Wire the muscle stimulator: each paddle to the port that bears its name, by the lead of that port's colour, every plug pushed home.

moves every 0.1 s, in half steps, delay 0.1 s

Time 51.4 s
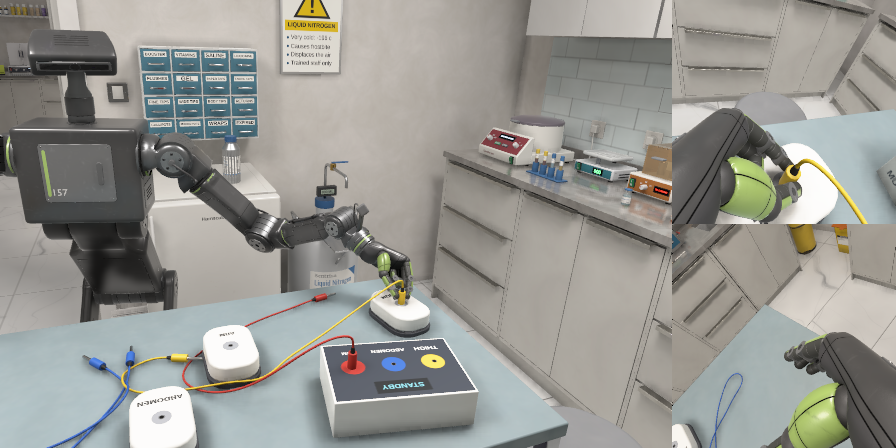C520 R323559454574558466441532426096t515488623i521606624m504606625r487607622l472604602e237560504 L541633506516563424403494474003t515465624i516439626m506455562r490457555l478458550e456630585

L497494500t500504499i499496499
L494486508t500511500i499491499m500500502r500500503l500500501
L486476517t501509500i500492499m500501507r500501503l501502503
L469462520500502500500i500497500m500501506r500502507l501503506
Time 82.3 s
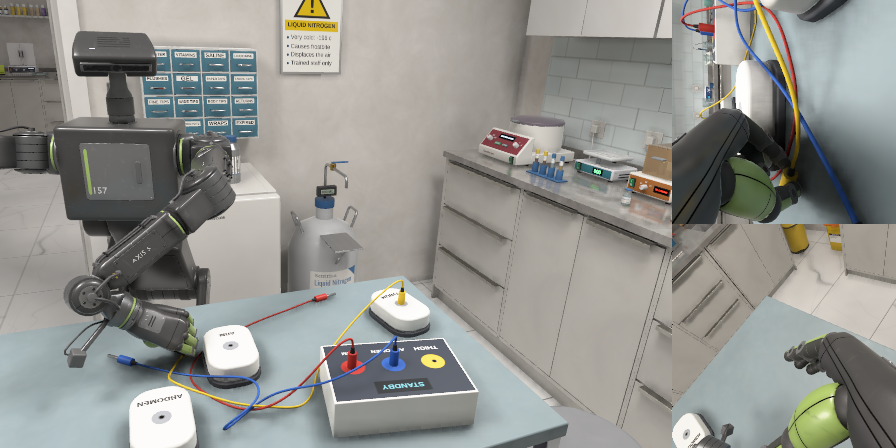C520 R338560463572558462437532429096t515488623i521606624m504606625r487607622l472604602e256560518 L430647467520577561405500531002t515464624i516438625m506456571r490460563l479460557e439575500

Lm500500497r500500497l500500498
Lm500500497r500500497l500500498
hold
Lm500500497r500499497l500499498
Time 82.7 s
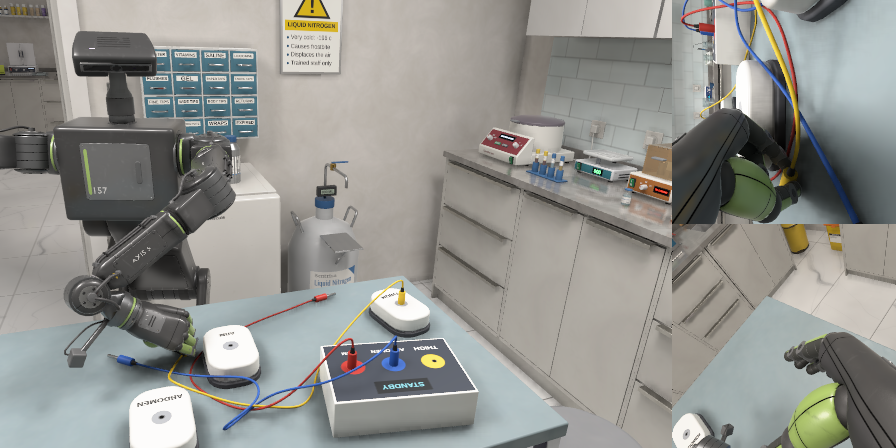C520 R338560463572558462437532429096t515488623i521606624m504606625r487607622l472604602e256560518 L431647467520577561405500531002t515464624i516438625m507456567r490460559l479460554e439575500

L500498503
L501486501m500500497l500499498
Re500500500 L504472501e507476501
L508452503494502508500t501491497i500510497m500499498r499499499l500499498
L514438503487502515500t501495499i500507498l500499499
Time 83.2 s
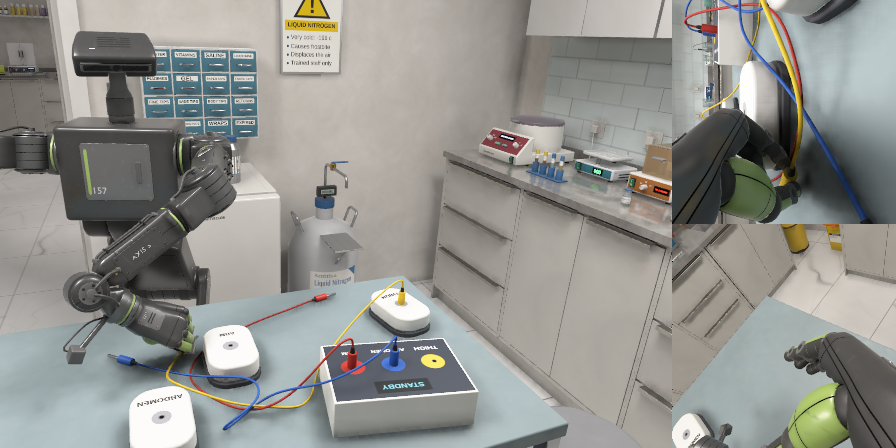C520 R338560463572558462437532429096t515488623i521606624m504606625r487607622l472604602e255560518 L431644467520577561405500532002t515464624i516439625m507456564r490459557l478459552e439573500

L524426502481502521500m500500501
L534422500476504524500t501493498i501508498l500500501
L544420499473504527500t501490497i501509497m500500501r500499500e584438549
L550422499474500525500t501488496i501510497m500499499e584452557
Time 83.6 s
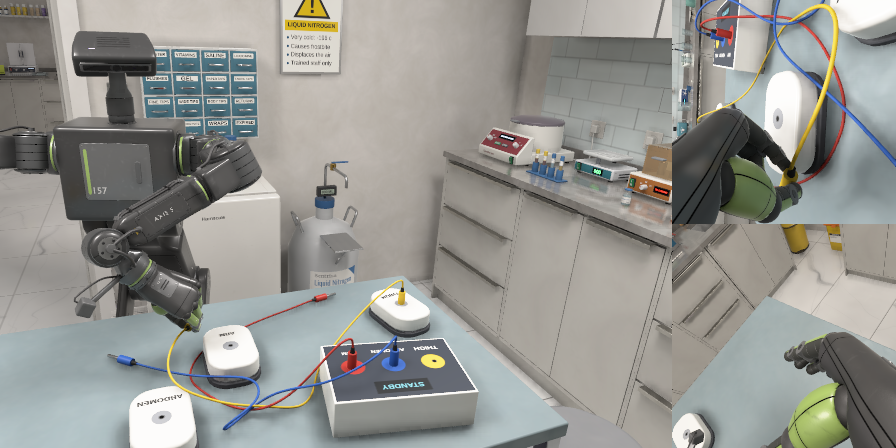C520 R338560463572558462437532429096t515488623i521606624m504606625r487607622l472604602e255560518 L435630466510587549407491535003t515466624i515439625m507456564r490458556l478458551e455560506

L557422498474498525500t502487496i502512496l501500499e583462564
L564426496473498524500t502486496i502513496
L572430493472496522500t502488496i502512496
L578434494472494520500t501492498i501507498
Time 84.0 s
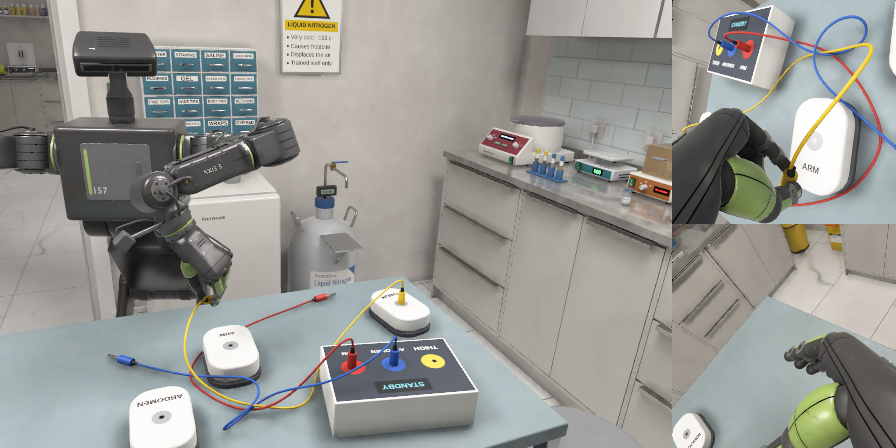C520 R338560463572558462437532429096t515488623i521606624m504606625r487607622l472604602e255560518 L448612464490595528410479537003t515465624i515439625m507455563r490457556l478458551e477551524

L585438492472492517500t501494498i501506498m500500501l500500501
L589446491472492514500r500500501
L593454489472490514500m500501502l500501501e545508563
L596460489472488511500l501501501e538510558
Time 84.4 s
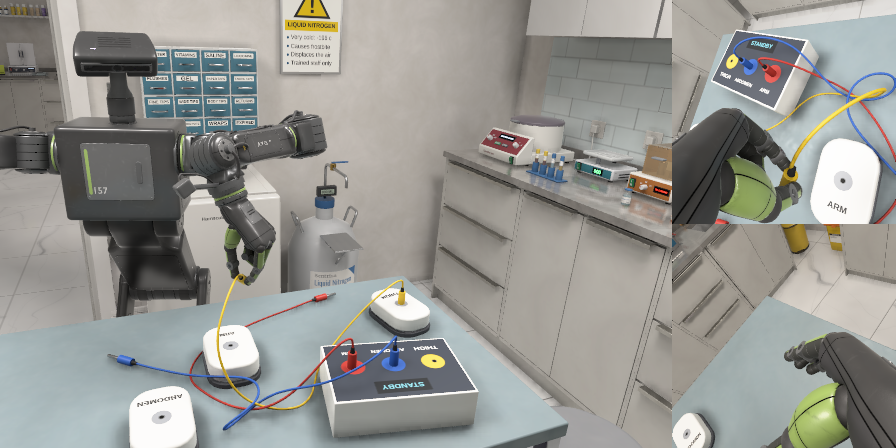C520 R338559463572558462437532429096t515488623i521606624m504606625r487607622l472604602e255560518 L463601461478597509410476537004t515465624i515439625m507455563r490457557l478458551e487552535

L601466488472488508500e532516553
L601472488472488505500e527518544
L602480487470488504500
L602486487470486501500t500493498
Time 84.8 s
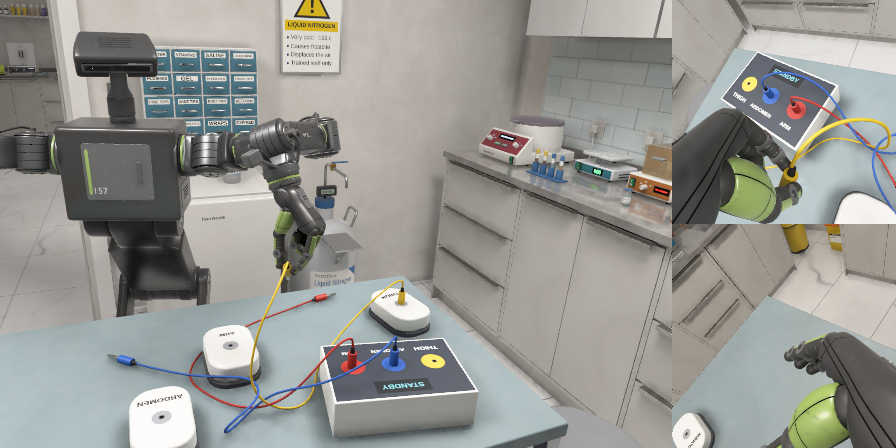C520 R338560463572558462437532429096t515488623i521606624m504606625r487607622l472604602e256560518 L485594457471595487409477534003t515465624i516439625m507456565r490457558l479459552e494555547

L602494487472486500500
L602498487470486498500t500491498i501508498
L602504487470486496500t501490497i501510497m500499499r500500499l500499499
L599510487472488494500t502488497i502511497
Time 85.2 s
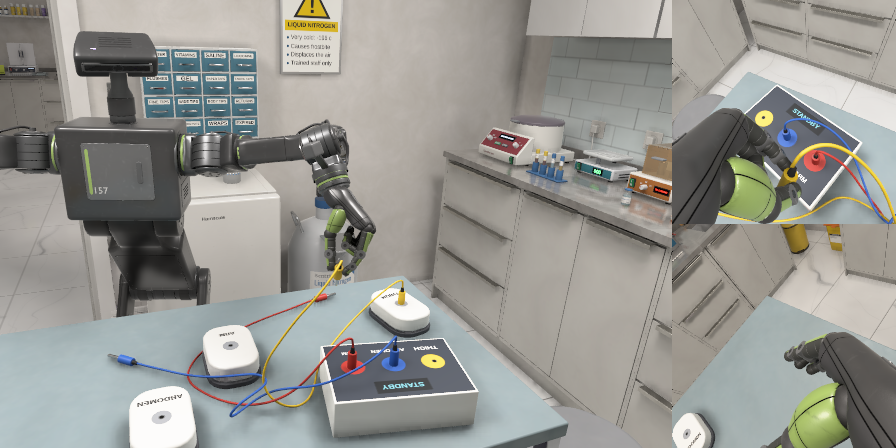C520 R338559463572558462437532429096t515488623i521606624m504606625r487607622l472604602e256560518 L511593452473588461406484529003t514465624i515438625m507456565r490457558l479459552e498562555

L596516487472488491500t502487496i502513496e506514514
L596524487470486490500t502486495i502514495m500500499r500499499
L593532487470486487500
L585542487473488487500
